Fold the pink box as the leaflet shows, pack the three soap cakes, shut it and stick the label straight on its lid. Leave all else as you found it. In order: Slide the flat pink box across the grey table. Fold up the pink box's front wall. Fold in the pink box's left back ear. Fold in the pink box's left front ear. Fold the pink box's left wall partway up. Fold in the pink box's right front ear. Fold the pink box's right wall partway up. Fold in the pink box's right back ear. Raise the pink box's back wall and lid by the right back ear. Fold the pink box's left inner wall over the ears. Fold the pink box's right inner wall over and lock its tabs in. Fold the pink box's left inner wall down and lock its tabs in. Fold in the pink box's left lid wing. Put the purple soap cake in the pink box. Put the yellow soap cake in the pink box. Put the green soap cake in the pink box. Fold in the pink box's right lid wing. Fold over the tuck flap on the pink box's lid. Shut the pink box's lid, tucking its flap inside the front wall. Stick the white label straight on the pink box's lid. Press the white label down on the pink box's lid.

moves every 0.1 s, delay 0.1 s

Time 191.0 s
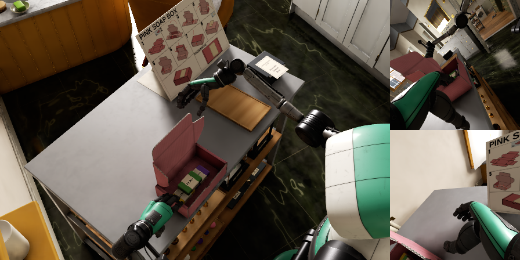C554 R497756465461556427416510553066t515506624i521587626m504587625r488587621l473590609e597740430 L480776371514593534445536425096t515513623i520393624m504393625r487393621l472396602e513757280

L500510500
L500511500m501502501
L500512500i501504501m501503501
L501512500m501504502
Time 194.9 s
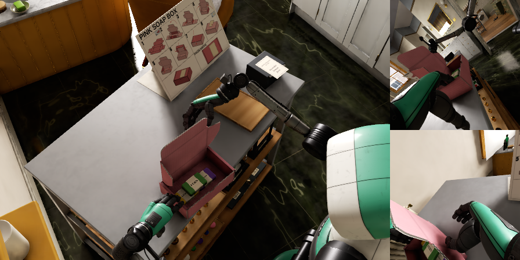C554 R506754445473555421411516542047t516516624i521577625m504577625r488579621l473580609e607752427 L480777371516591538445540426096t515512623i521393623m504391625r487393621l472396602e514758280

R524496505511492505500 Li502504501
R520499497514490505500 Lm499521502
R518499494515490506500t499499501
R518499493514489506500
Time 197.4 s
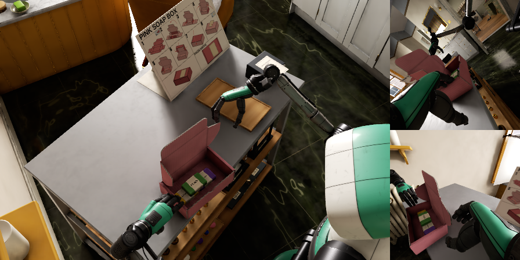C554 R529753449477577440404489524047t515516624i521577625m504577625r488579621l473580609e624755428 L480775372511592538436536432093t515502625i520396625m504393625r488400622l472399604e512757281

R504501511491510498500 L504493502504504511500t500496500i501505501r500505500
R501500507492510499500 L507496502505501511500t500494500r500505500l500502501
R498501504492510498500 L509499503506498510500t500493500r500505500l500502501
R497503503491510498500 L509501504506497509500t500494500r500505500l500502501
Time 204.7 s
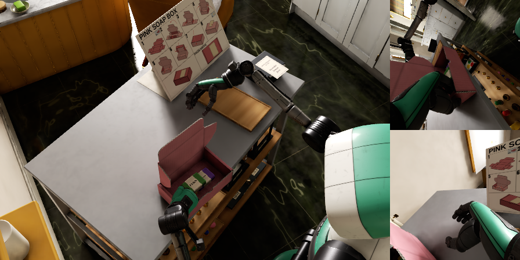C554 R503754463459557429415504552047t515516624i521577625m504577625r488579621l473580609e604747429 L488778381463589528437499422004t516463624i525445625m505443625r488441621l472412610e517761278

R493500498 L500502500500498500500
L500504500
Lt505464481i491517491m500510495
L500504499
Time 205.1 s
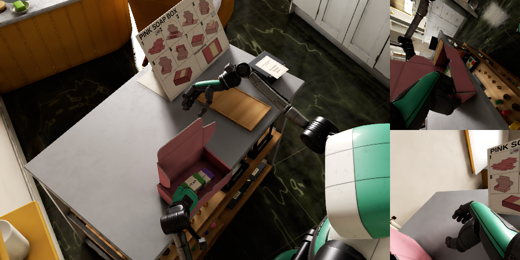C554 R500754462458557430415503553047t515516624i521577625m504577625r488579621l473580609e602747428 L488779381463589528439499421004t515464624i526447624m504444625r488442621l472412610e518761278

hold
Lt508464480i499515493m501511495
L499503500i501513494
L499504500
L499507500
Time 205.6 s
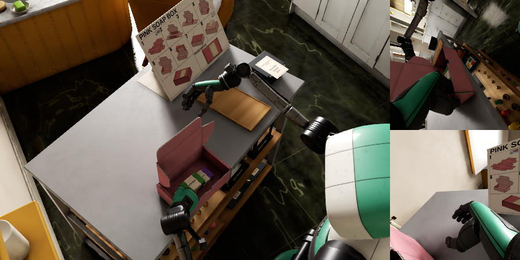C554 R500754462458557430415503553047t515516624i521577625m504577625r488579621l473580609e602747428 L488779381462588528439499421004t513463623i519445624m505443625r488441621l472412610e518761278

L499509500t509465481i501515494
L499511500
L499512500499499499500
Lt506466482i498516493r500504499
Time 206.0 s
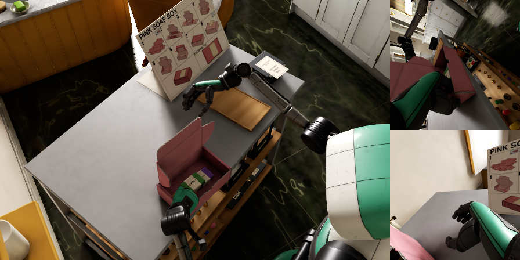C554 R501754462458557430415502553047t515516624i521577625m504577625r488579621l473580609e602747428 L488779382462588529439499421003t514463623i523445624m505443625r488441621l472412610e518761278

L500513500
hold
hold
L499513499
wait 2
L499515499
L499517499
L499518499
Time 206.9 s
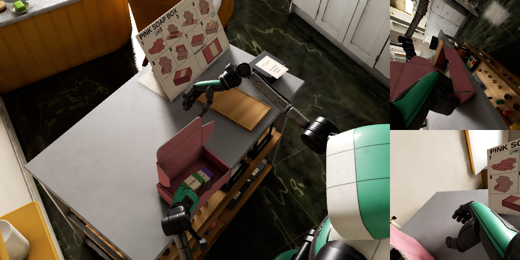C554 R501754462458557430415502553047t515516624i521577625m504577625r488579621l473580609e602747428 L488779382462588529440500420003t514463623i524446624m505443625r487441621l472412610e518762278

L499519499
hold
L499520499
hold
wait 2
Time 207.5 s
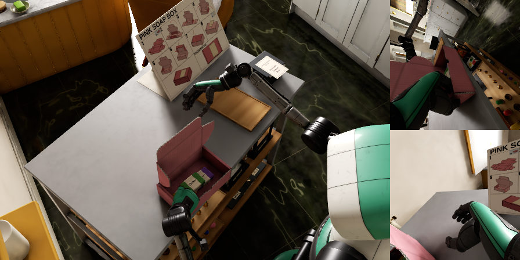C554 R501754462458557430415502553047t515516624i521577625m504577625r488579621l473580609e602747428 L488779382461588529440500420003t513463623i524446624m505443625r487441621l472412610e518762277

hold
R506504496499504499500
R515505489499508499500
R518507484499508499500
R514506483499506499500
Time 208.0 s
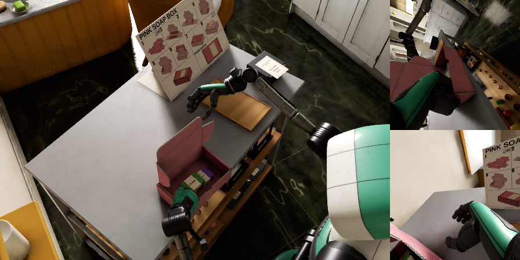C554 R506755457452557434420503561047t515516624i521577625m504577625r488579621l473580609e611755425 L488779382461588529440500420003t513463623i524446624m505443625r487441621l472412610e518762277

R510506484498502498500
R508504487498498498500
R508504489498496498500
R508505489497495497500
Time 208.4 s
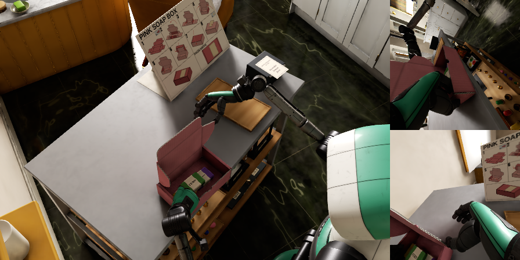C554 R510756452453557433421506561046t515516624i521577625m504577625r488579621l473580609e616758423 L488779382461588529440500420003t513463623i524446624m505443625r487441621l472412610e518762277

R507505488497495497500
R505505488498495497500
R503504488498496498500
R501504490498497498500t500497500
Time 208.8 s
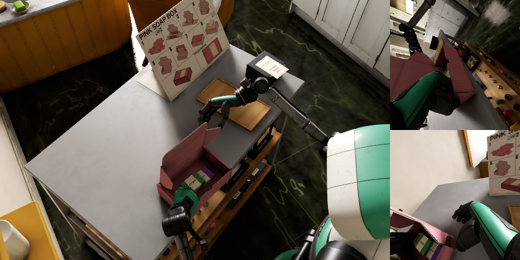C554 R514758446459557428417511555044t515518624i521577625m504577625r488579621l473580609e618759422 L488779382461588529440500420003t513463623i524446624m505443625r487441621l472412610e518762277

R499503494499498499500
Rt501495500
hold
R498502501t501494501
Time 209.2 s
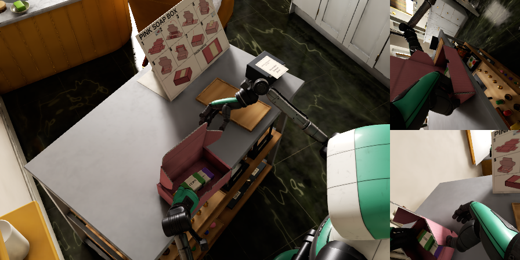C554 R515758444461556427416512553044t515518624i521577625m504577625r488579621l473580609e619760422 L488779382461588529440500420003t513463623i524446624m505443625r487441621l472412610e518762277

R498502500
R499503494
R499504487500501500500
R495503481t501495500
